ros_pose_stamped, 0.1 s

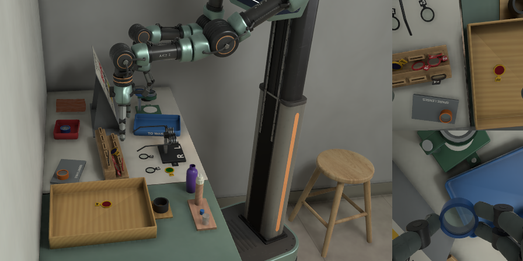R 408 -275 152, 0 0 -100, -67 74 0, 32, tips 0 -25 145, 12 24 146, -12 24 146. L 635 103 236, 0 0 -100, 44 90 0, 126, tips 0 75 145, 12 -74 147, -12 -74 147. Base. Camera 1197 1463 1065, -46 -74 -50, -87 50 6
right_pose: {position: {x: 0.4076, y: -0.2753, z: 0.1524}, orientation: {x: -0.358, y: 0.934, z: 0.000, w: 0.000}}
right_gripper: {position: 0.0319}
right_thumb: {thumb_x: 0.0000, thumb_y: -0.0251, thumb_z: 0.1453}
right_index: {index_x: 0.0115, index_y: 0.0240, index_z: 0.1463}
right_middle: {middle_x: -0.0115, middle_y: 0.0238, middle_z: 0.1464}
left_pose: {position: {x: 0.6354, y: 0.1028, z: 0.2360}, orientation: {x: -0.224, y: -0.975, z: -0.001, w: 0.002}}
left_gripper: {position: 0.1261}
left_thumb: {thumb_x: 0.0000, thumb_y: 0.0751, thumb_z: 0.1454}
left_index: {index_x: 0.0115, index_y: -0.0741, index_z: 0.1465}
left_middle: {middle_x: -0.0115, middle_y: -0.0741, middle_z: 0.1465}
base: {forward: 0.0000, left: 0.0000, turn_left: 0.000}

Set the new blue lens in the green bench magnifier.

right_pose: {position: {x: 0.4081, y: -0.2752, z: 0.1524}, orientation: {x: -0.358, y: 0.934, z: -0.001, w: 0.000}}
right_gripper: {position: 0.0174}
right_thumb: {thumb_x: 0.0000, thumb_y: -0.0152, thumb_z: 0.1425}
right_index: {index_x: 0.0115, index_y: 0.0156, index_z: 0.1442}
right_middle: {middle_x: -0.0115, middle_y: 0.0154, middle_z: 0.1444}
left_pose: {position: {x: 0.6359, y: 0.1031, z: 0.2359}, orientation: {x: -0.224, y: -0.975, z: -0.001, w: 0.001}}
base: {forward: -0.0027, left: 0.0087, turn_left: -0.087}
